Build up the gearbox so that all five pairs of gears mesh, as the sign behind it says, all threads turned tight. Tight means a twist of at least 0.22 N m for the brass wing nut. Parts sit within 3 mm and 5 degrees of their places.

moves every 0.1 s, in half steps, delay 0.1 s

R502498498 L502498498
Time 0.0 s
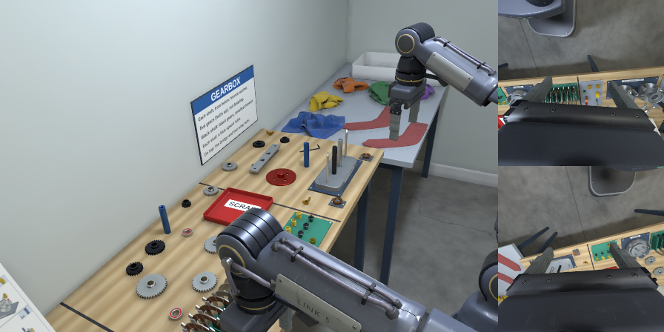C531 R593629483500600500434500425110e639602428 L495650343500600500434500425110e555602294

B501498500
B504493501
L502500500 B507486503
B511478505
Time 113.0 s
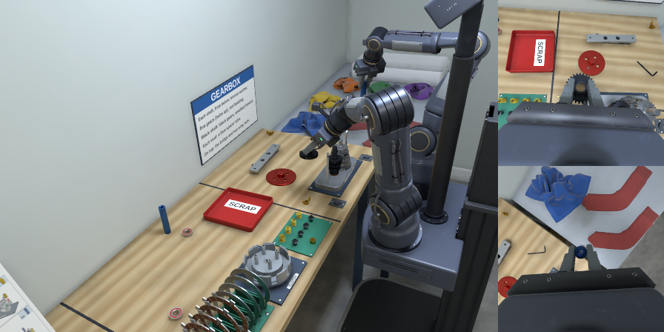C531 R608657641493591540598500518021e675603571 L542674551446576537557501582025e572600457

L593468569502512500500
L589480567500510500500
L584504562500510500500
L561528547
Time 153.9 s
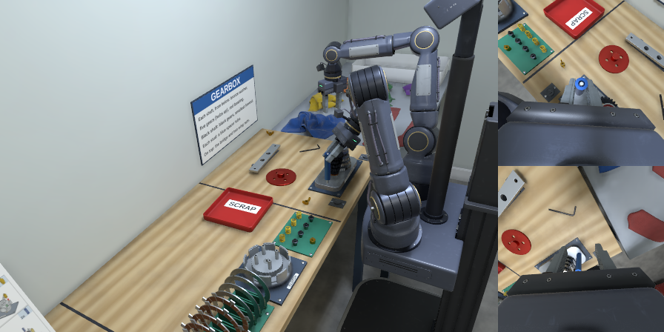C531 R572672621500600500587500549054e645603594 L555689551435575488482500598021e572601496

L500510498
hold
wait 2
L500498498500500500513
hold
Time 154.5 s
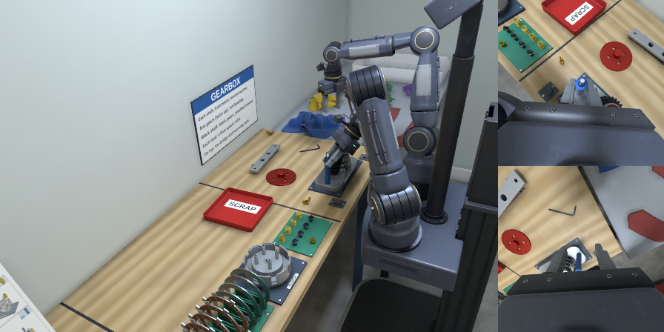C531 R572672621500600500587501549054e645603594 L555692551435575488482500598021e572602498

hold
hold
hold
hold
R490502495500504500500 L502486496
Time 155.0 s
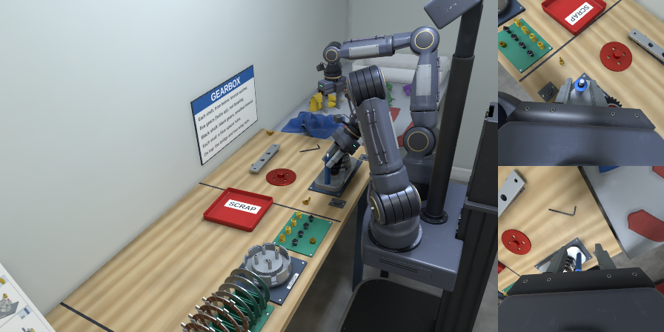C531 R572672621500600500587500549054e645603594 L555692551435575488482500598034e572602498

R469512492500510500500 L502462496
R441526489500520498500 L495438492500498498500
R419536486502528500500 L483424483500496496500
R407540485502534500500 L472444470503490488500
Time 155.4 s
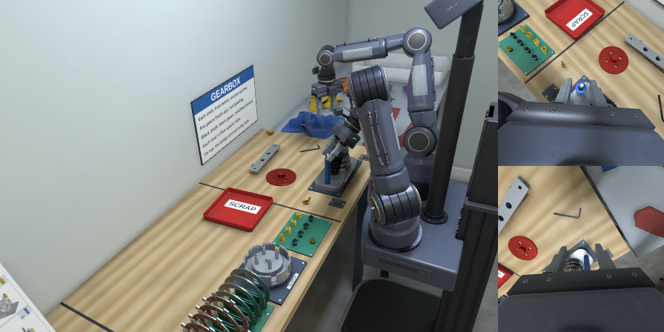C531 R562677620500600500592500538054e636606599 L553682550437576488481500598034e571600491

R407540485500536500500e415530532 L463492459505484480500
R409540485500538500500 L457532455508478475500
R413540487500538502500 L459546459508476473500
R417536486502538502500 L465546461510474473500
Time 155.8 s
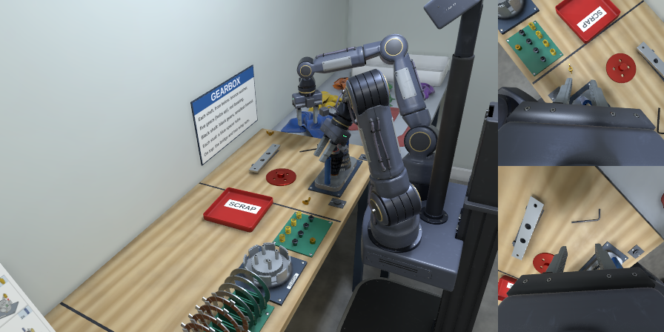C531 R545685618501600500599499516054e622610603 L546683543449585485470500595034e568600483

R419536486502538502500 L467548461510474473500
R419536486500538500500 L469550464512476475500
R417538486500536500500 L469552466514476475500
R413542485500538500500 L472560468514476477500
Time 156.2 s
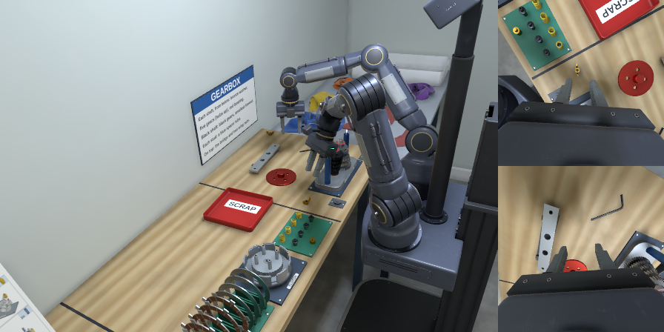C531 R526694615501600500599499486054e601620603 L538695535472595485451500587034e563601476

R413542485502536502500 L476568472511480481500
R413546485500536502500 L483568481509486487500
R419546486500532502500 L493558489
R437546489500526502500 L500538496
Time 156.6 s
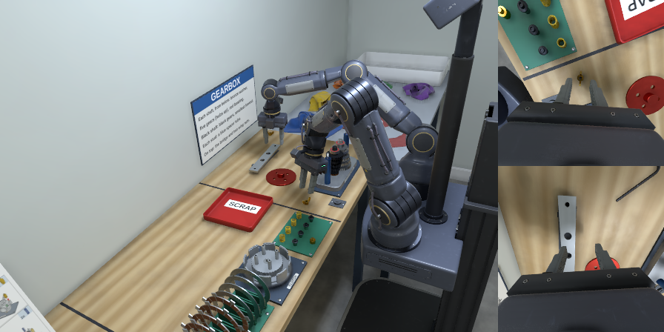C531 R510702612501600500593499464054e588629600 L534707531483598488443500582034e559602476

R458540493502516502500
R480528496502508500500 L502502500500500500500
R494514498
hold
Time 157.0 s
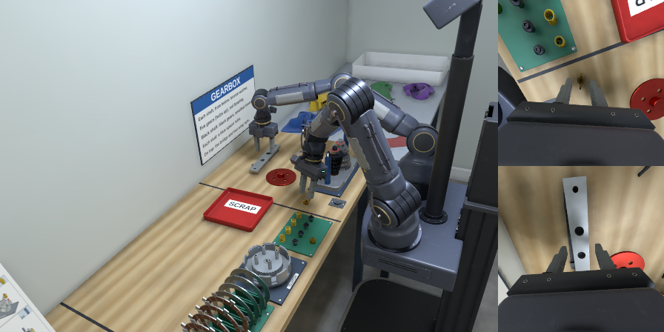C531 R502709611501600500589500454054e578639597 L534711531483598488443500582034e557603478

R504498500500500502500
hold
hold
hold
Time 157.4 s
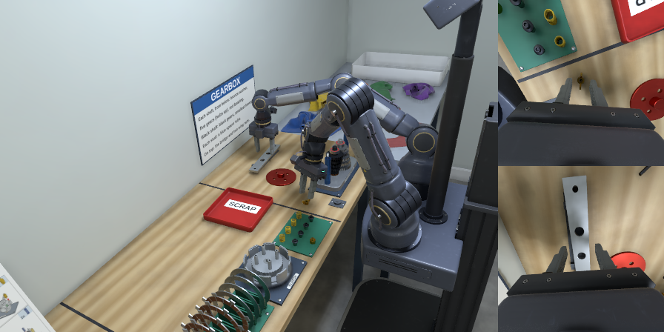C531 R502710611500600500589500454054e578639597 L534711531483598488443500582034e557603479

hold
hold
R502498500 L502498500
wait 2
R502498500
hold
R502502500 L502502500
R502520500 L502520500
R502536500 L502540498500502500500
R502538500 L502542498
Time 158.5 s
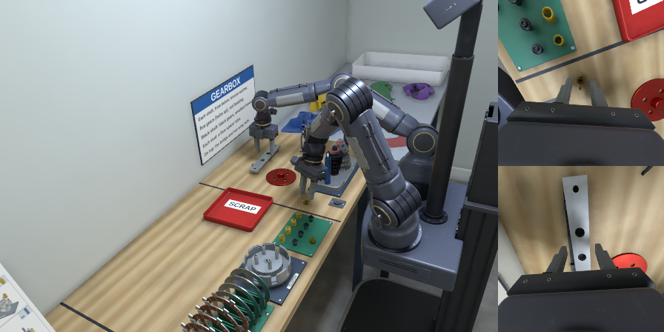C531 R502713611500600500589500454054e578640598 L535715531483598488443500582034e556604481

R502526498 L502528498
R502512498 L502512500
hold
hold
